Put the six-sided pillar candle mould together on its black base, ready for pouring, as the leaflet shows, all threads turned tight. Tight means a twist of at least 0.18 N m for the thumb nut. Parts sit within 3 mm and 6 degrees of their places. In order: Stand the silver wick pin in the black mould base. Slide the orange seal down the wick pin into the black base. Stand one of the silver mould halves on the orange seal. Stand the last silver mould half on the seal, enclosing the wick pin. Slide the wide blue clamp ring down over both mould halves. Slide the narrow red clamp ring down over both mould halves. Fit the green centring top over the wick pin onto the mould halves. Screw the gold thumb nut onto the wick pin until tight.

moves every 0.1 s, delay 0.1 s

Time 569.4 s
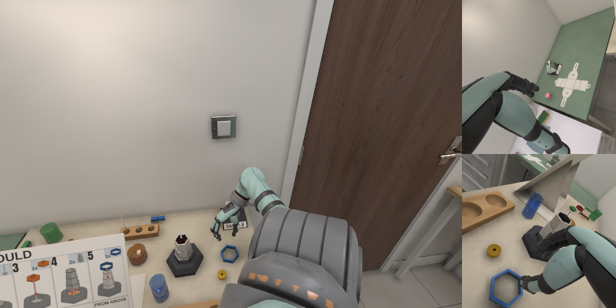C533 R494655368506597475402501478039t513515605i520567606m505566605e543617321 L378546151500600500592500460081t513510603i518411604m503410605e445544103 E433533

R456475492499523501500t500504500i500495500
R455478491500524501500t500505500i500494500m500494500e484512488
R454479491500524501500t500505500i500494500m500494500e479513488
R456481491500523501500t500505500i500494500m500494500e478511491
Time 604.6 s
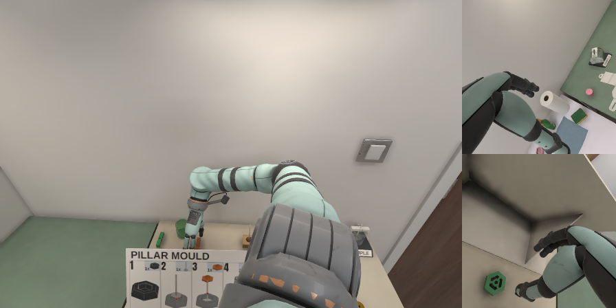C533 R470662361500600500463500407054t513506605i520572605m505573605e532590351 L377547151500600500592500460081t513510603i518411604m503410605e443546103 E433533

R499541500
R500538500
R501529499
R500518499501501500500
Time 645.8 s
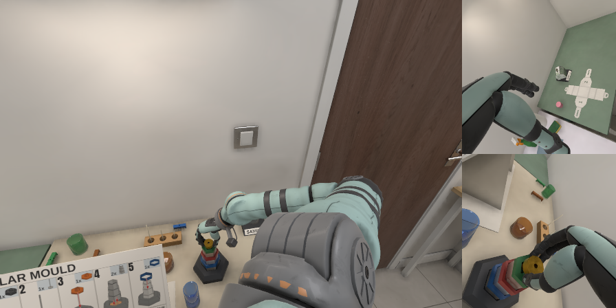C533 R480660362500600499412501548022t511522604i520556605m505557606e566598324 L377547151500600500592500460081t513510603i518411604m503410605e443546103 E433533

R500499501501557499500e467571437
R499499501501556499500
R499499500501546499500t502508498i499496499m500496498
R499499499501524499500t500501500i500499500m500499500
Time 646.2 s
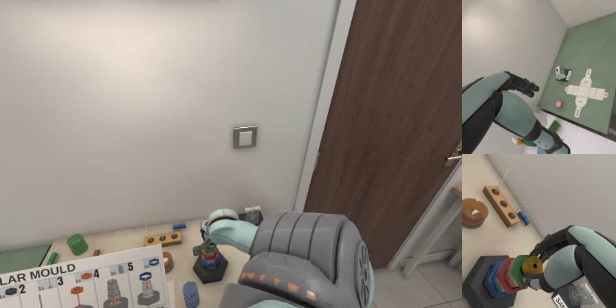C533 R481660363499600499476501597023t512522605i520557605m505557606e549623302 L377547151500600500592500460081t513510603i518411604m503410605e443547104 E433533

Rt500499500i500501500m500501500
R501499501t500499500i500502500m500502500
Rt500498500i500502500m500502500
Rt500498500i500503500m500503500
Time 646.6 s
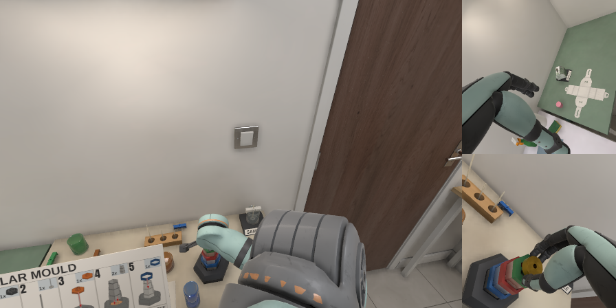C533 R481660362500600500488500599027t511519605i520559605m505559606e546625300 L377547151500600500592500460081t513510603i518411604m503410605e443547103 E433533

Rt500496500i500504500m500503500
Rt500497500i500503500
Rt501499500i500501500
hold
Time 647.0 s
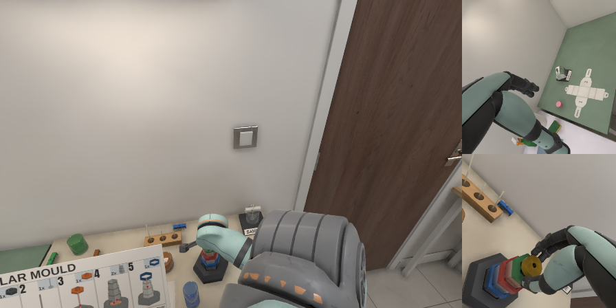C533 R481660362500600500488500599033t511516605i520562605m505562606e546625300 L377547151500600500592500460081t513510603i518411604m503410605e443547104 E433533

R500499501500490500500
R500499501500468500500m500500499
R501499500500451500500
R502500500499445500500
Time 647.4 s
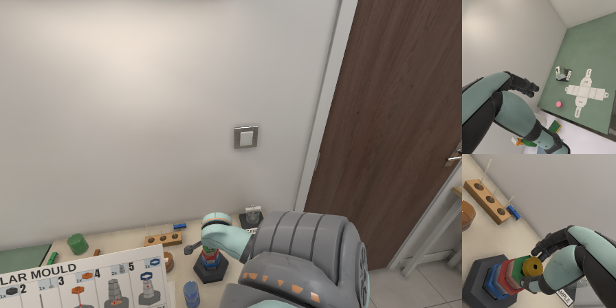C533 R481660363501600501458500591032t512517605i520562605m505562605e559614310 L377547151500600500592500460081t513510603i518411604m503410605e443547104 E433533

R501500500498444500500
R499499500498446501500
R499498500498450501500
R500498503499458500500
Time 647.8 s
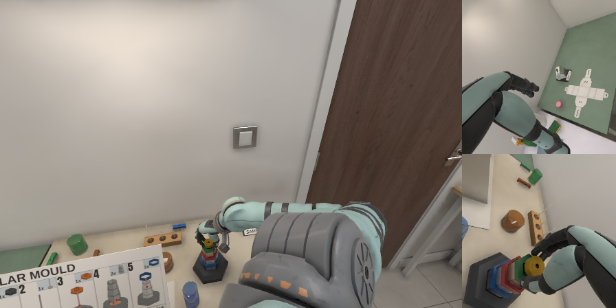C533 R480661361501600499404501530032t512517605i520562605m505562605e563582338 L377547151500600500592500460081t513510603i518411604m503410605e442547103 E433533

R501498506501464500500e485486517
R500497503500463501500e492520498
R500497498499455501500
R500498499499447500500t501505500i500495500m500497500
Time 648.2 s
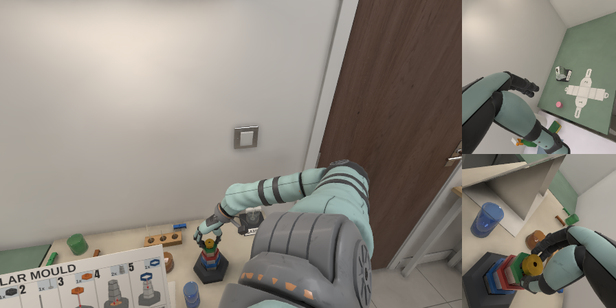C533 R481661362501600500404501471032t512517605i520562605m505562605e557583342 L377547151500600500592500460081t513510603i518411604m503410605e443547103 E433533

R500498500499445500500t501506500i500494500m500495500
R499498501499452500500
R498499501500473499500i500494500m500495500
Rt499503499i499498499m500499500
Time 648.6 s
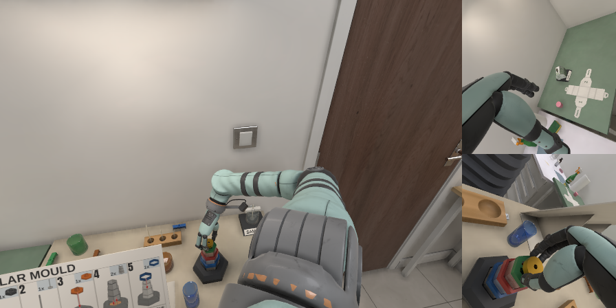C533 R480660362499600500448499414025t514520605i521558606m505558605e544587347 L377547151500600500592500460081t513510603i518411604m503410605e443547103 E433533

R501499500500499499500t499509498i499496499m500498499
Rt499514496i499494498m500496498
Rt499515496i499493498m500495498
Rt499515496i499492498m500494498
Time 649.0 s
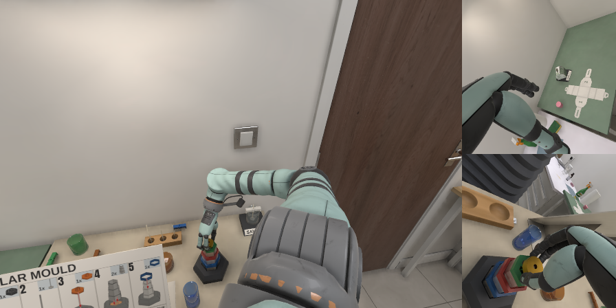C533 R481660362500600500451500413023t514522605i520557605m505558605e543587348 L377547151500600500592500460081t513510603i518411604m503410605e443547103 E433533

hold
R499499500
R499499500t499514496
hold
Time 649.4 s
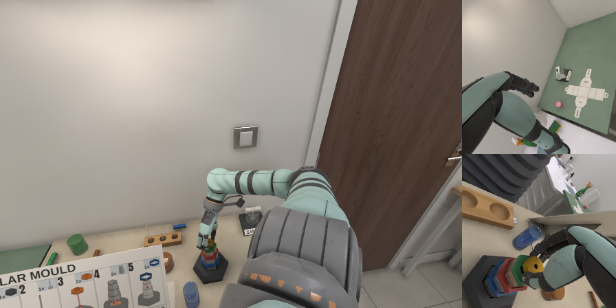C533 R481660362500600500451500413022t514522604i520556605m505558605e544587347 L377547151500600500592500460081t513510603i518411604m503410605e443547103 E433533

hold
R500500500501523500500
R500500500501546500500
R501499500500554500500
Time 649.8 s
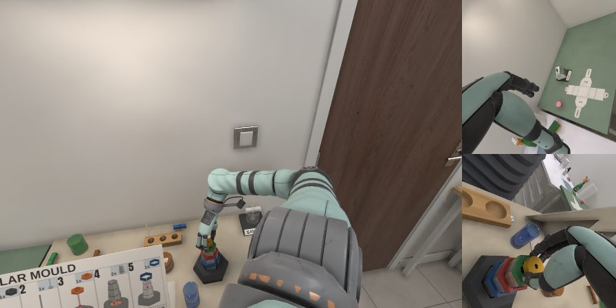C533 R481660362501600500432501427022t512522604i520556605m505558605e551586345 L377547151500600500592500460081t513510603i518411604m503410605e443547103 E433533

R502500500500554500500
R501500501501548500500
R500500501501541501500
R498500498500537501500t503513497e515505487
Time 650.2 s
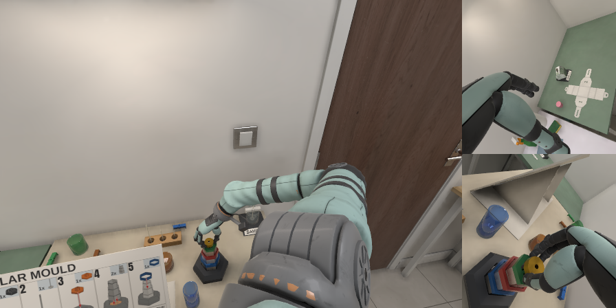C533 R480660363502600500400502494022t511522604i520556605m506558605e559577343 L377547151500600500592500460081t513510603i518411604m503410605e442547104 E433533

R498500497499543501500e524550457
R499499501501552501500e516577435
R502499503502556500500e495582429
R501499502501556500500t504515496
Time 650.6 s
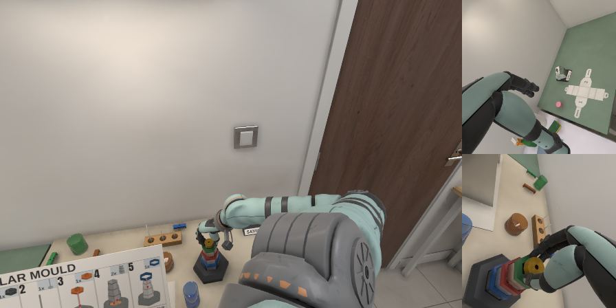C533 R480660362500600499419501559022t512521605i520555605m505558605e564604319 L377547151500600500592500460081t513510603i518411604m503410605e443547103 E433533

R500499501501556499500
R499500501501552499500t502511498i499495499m500495499
R498500500501532499500t500504500i500498500m500498500
R499500500500511499500t499499500i500500499m500501500
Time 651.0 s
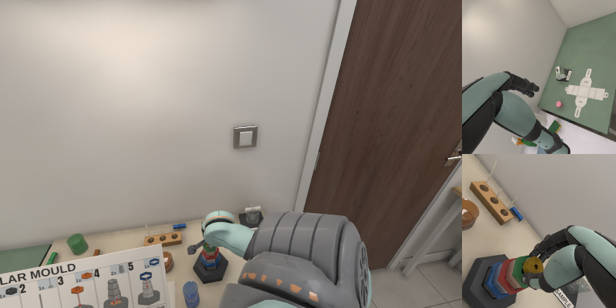C533 R481660363500600500487500599023t512521605i521556606m506558605e548624301 L377547151500600500592500460081t513510603i518411604m503410605e443547104 E433533

Rt499499500i500501500
Rt500498500i500502500m500502500
Rt500498500i500503500m500503500
Rt500497500i500503500m500503500
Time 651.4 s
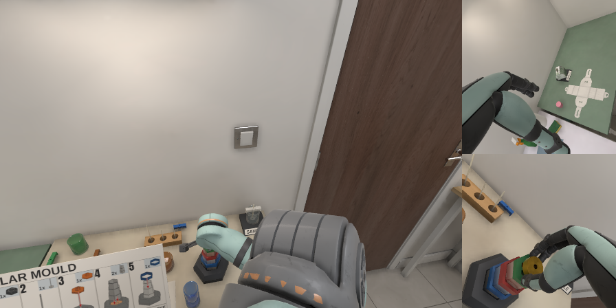C533 R481660363500600500488500599027t512519605i521558605m506560605e546625300 L377547151500600500592500460081t513510603i518411604m503410605e443547103 E433533

Rm500501500
Ri500502500
hold
R500499500500497500500i499501500
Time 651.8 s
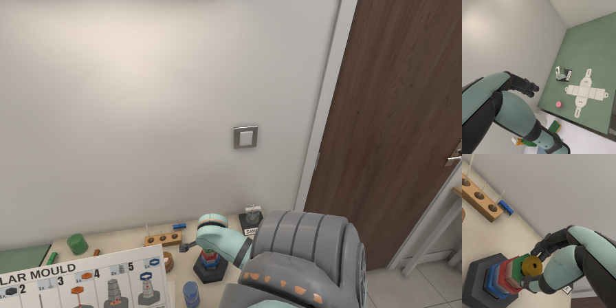C533 R481660363500600500488500599032t512517605i521561605m506561605e546625300 L377547151500600500592500460081t513510603i518411604m503410605e443547103 E433533

R500499501500477500500t501500500
R500499501500456500500
R501499500499447500500
R502499500499444501500
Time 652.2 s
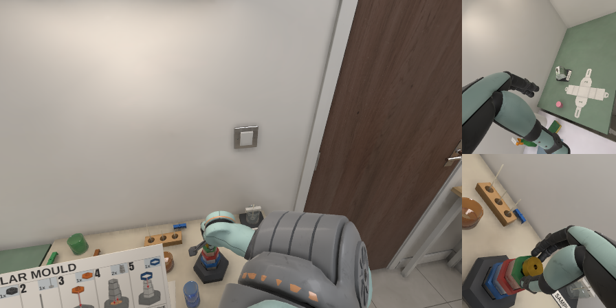C533 R480660363501600500447500585032t513516605i520561605m506561605e562610314 L377547151500600500592500460081t513510603i518411604m503410605e443547104 E433533

R501500500499445501500
R499499499498447501500
R500498501498454500500
R501497506500462500500e480465531
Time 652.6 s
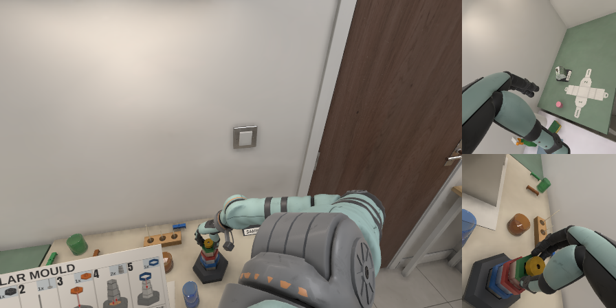C533 R480661361501600500402501519032t513516605i520561605m506561605e561578341 L377547151500600500592500460081t513510603i518411604m503410605e442547103 E433533

R500498505500463500500
R499498500499456501500
R500497499499449501500t500504499i500498500m500498500
R500498499499446500500t500507499i500495500m500495500
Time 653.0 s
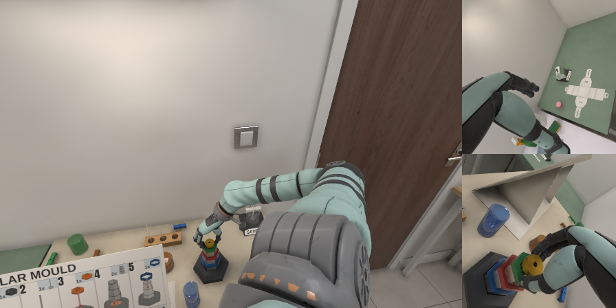C533 R481661363501600500409501458032t513517605i520561605m506561605e554584344 L377547151500600500592500460081t513510603i518411604m503410605e443547103 E433533

R499498500500447500500t500506500
R499498501500465500500t500502500i500495500m500495500
R499499501500487499500i500499500m500499500
Rt500507498i500496499m500497499
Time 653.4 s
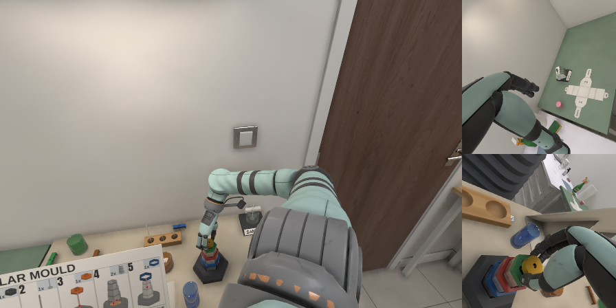C533 R481660362500600500451500413025t513520605i520558606m506557606e544587347 L377547151500600500592500460081t513510603i518411604m503410605e443547103 E433533

Rt500513497i499494498m500496498
Rt500514496m500495498
Rt501514496i499492498m499494498
R501499500
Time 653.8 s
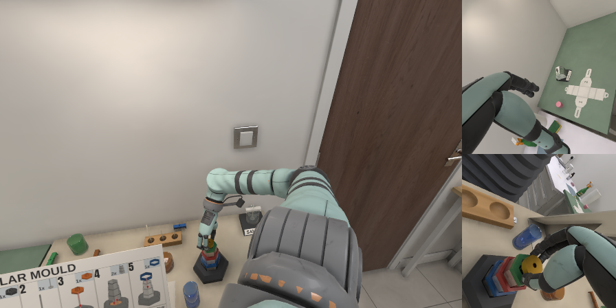C533 R480660362500600500451500413023t513522604i520557605m505557605e543587348 L377547151500600500592500460081t513510603i518411604m503410605e443547103 E433533

hold
Rt501513497
hold
hold
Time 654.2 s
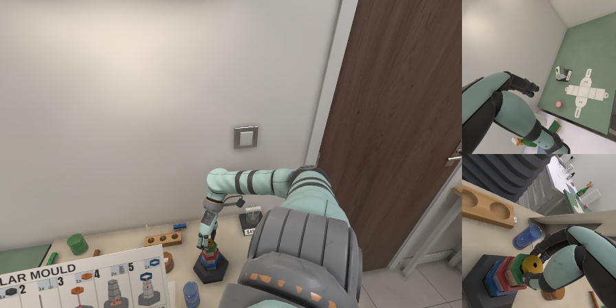C533 R481660362500600500451500413023t513522604i520557605m505557605e544587348 L377547151500600500592500460081t513510603i518411604m503410605e443547103 E433533

R501499499500523500500
R501499499500547500500
R502499500500554500500
R502499500501554500500
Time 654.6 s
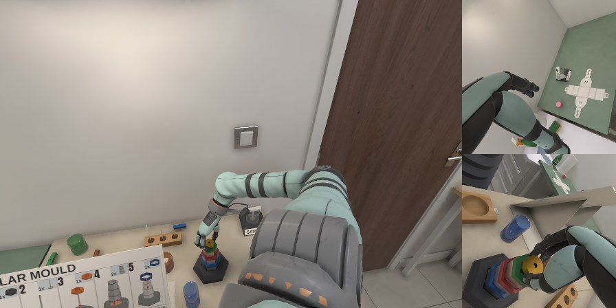C533 R481661362501600500413501451022t512522604i520557605m505557605e555584343 L377547151500600500592500460081t513510603i518411604m503410605e443547103 E433533

R501499500501546500500e519474498
R500499500501537501500
R499500499500533501500e508489498
R498500497499536501500e523534469
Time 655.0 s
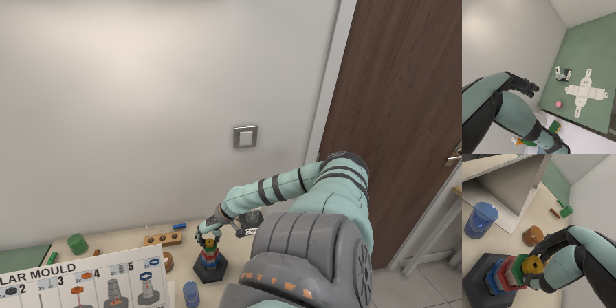C533 R481661362501600500401501510022t512522604i521557605m505557605e560575343 L377547151500600500592500460081t513510603i518411604m503410605e443547103 E433533

R499499499500545501500
R502499502501553500500
R502499502502556500500t504514496m501494498e487582429
R500499501502556500500
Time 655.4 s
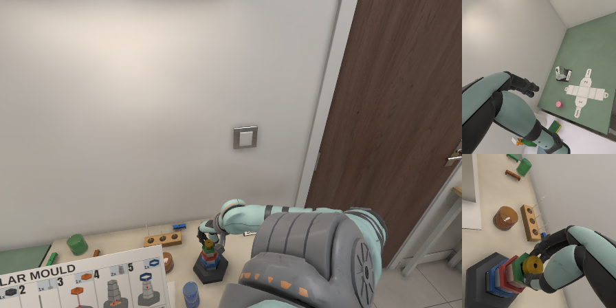C533 R480661362500600499433501574022t512522604i521557605m505557605e563606317 L377547151500600500592500460081t513510603i518411604m503410605e442547103 E433533

R499499501501557500500
R499499500501544499500t501507499i499496499m500497499
R499499500501521499500t499500500i500499500m499500500
Rt499499500i500501500m499501500
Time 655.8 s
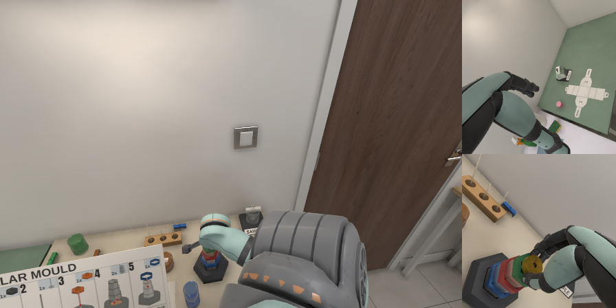C533 R481661363500600500487500599024t512521605i521557605m505557605e548624300 L377547151500600500592500460081t513510603i518411604m503410605e444547104 E433533

R502499501500501500500t500499500i500502500m499502500
Rt500498500i500502500m500502500
Rt500497500i500503500m500503500
Ri500503500
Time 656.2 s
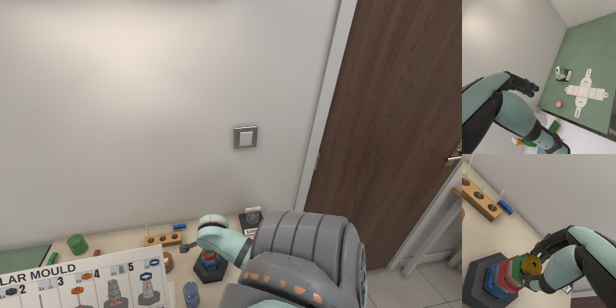C533 R481661362500600500488500599028t512519605i521560606m505560605e546624300 L377547151500600500592500460081t513510603i518411604m503410605e443547103 E433533

Ri500502500
Rt501499500
Ri499500500
R500499501500488500500
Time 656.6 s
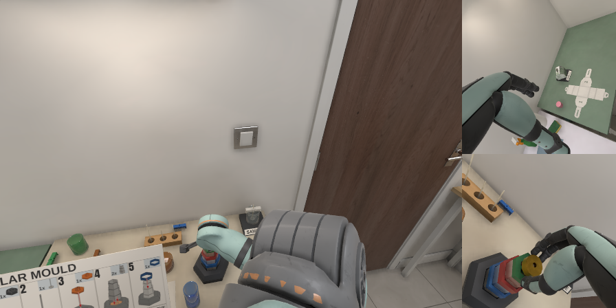C533 R481661362500600500488500599032t512517604i521562606m505561605e547624300 L377547151500600500592500460081t513510603i518411604m503410605e443547103 E433533

R500499501500465500500
R501499500499450500500
R501499500499445500500
R500500500499445501500
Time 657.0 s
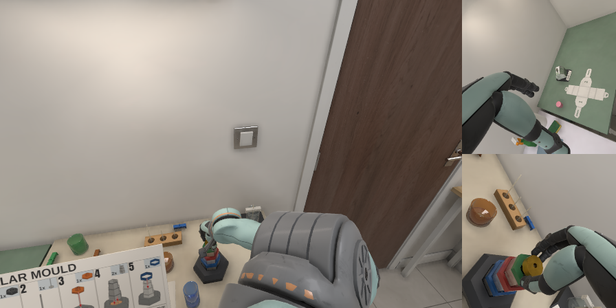C533 R481661362501600501430501571032t512517604i520562606m505561605e564606317 L377547151500600500592500460081t513510603i518411604m503410605e443547104 E433533

R500500499498446501500
R499499499498450501500e480413572
R501498504500460500500m501500500e472437551
R502497507501468500500e485486516
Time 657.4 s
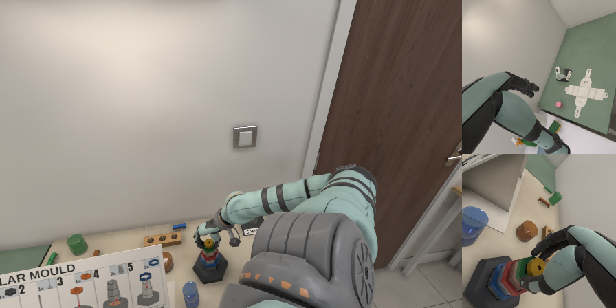C533 R481661362501600500400501506032t512517604i520562606m505561605e560575343 L377547151500600500592500460081t513510603i518411604m503410605e443547103 E433533

R500497502500467500500e495521496
R500498498499458500500
R501498499499449500500t500503500i500497500m500497500
R500498500499445500500t500505500i500494500m500495500
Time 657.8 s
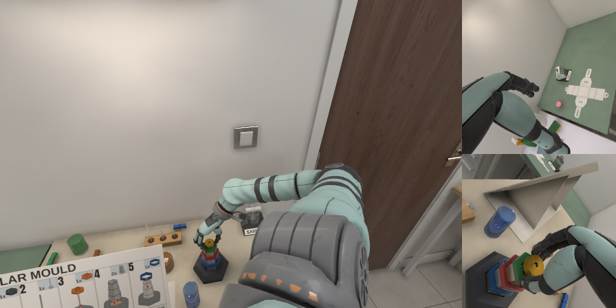C533 R481661362501600501415501447031t512517604i520561606m506561605e553584344 L377547151500600500592500460081t513510603i518411604m503410605e442547103 E433533

R498498501499449500500t500505500m500495500
R498499501499468499500t500505500i500494500m500500499
R500499501500489499500t500502499i500498499m500498499
Rt500507498i499496499m500497499
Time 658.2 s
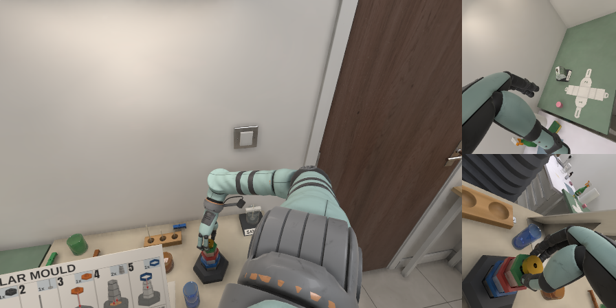C533 R481661362500600500451500413025t513520605i520558606m506559605e544587347 L377547151500600500592500460081t513510603i518411604m503410605e444547103 E433533

Rt501512497i499493498m499493499
Rt501514497i499492498m499493498
Rt501509498i499494498m500496498
hold
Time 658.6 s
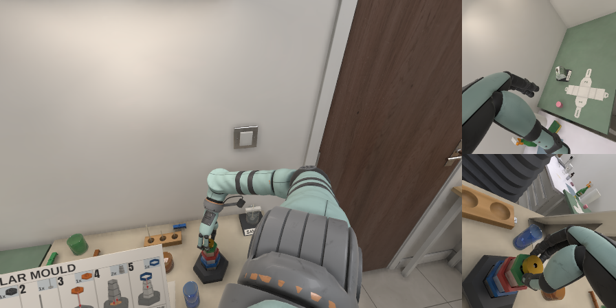C533 R481661362500600500451500413023t512521604i520557605m505557605e544587348 L377547151500600500592500460081t513510603i518411604m503410605e443547103 E433533

R500499500500512500500m500496499
R500499499500534500500m500496499
R501498499501550500500
R502498500501555500500t502511498i499494499m500495499
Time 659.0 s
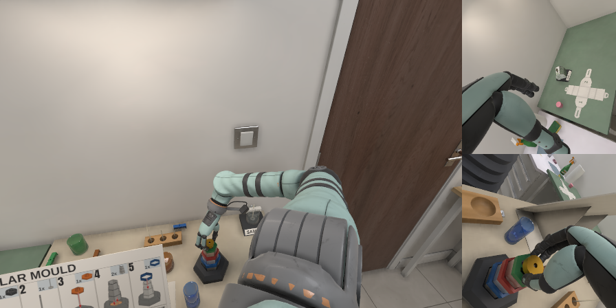C533 R481661362501600500418501442024t512521604i520557605m505557605e553584344 L377547151500600500592500460081t513510603i518411604m503410605e443547103 E433533

R501499501500550500500t502513497i499493499e524477494
R500499501500541501500m500494498
R500499500501535501500i499492498e506479503
R498500497500534501500e516510485
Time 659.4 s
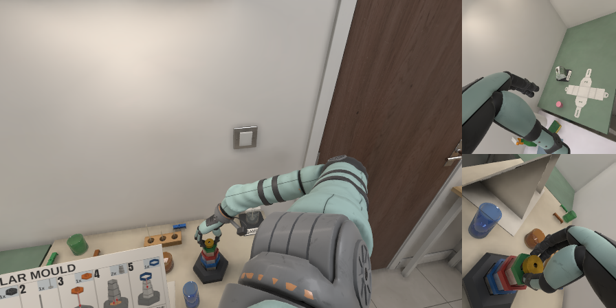C533 R481661363501600500400501504023t512522604i520558605m506558605e559575344 L377547151500600500592500460081t513510603i518411604m503410605e443547103 E433533

R498500496499540501500e525553456
R501499500500549500500e519575437
R502498503502555500500e498582430
R501498502502557500500
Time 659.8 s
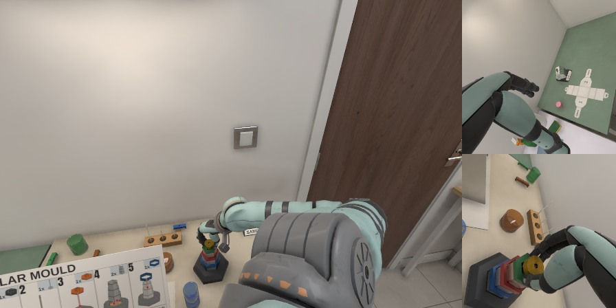C533 R480661362500600499426501567023t511521604i520557605m506557605e564602320 L377547151500600500592500460081t513510603i518411604m503410605e442547103 E433533

R500499501501557500500
R498499500501552499500t502510498i499495499m499496499
R498499500501532499500t501503500i500498500m500499500
R499499500501512499500t500499500i500501500m500501500
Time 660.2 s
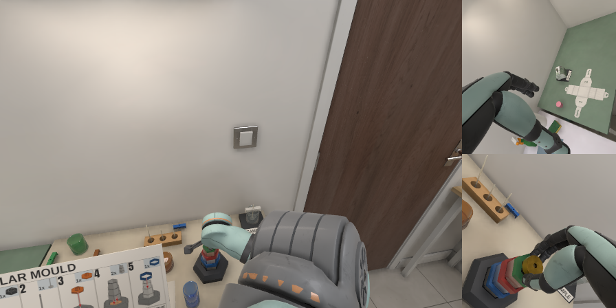C533 R481661363500600500486500599024t512521604i520557605m505558605e548624301 L377547151500600500592500460081t513510603i518411604m503410605e443547104 E433533

Rt500499500i500501500m500501500
R502499501500500500500t500498500i500502500m500502500
Rt500498500i500502500m500502500
Rt500498500i500502500
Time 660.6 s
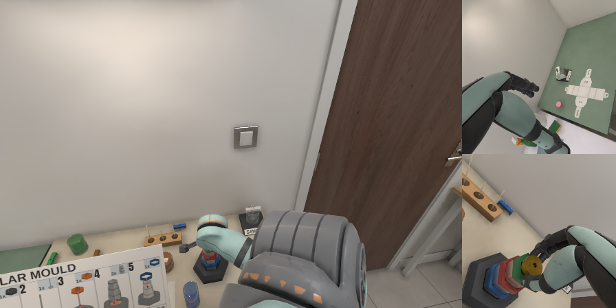C533 R481661363500600500488500599028t511518605i520559606m506560605e547624301 L377547151500600500592500460081t513510603i518411604m503410605e443547103 E433533

hold
R499499500t501499500i500501500m500501500
Ri500501500
R500499501500496500500
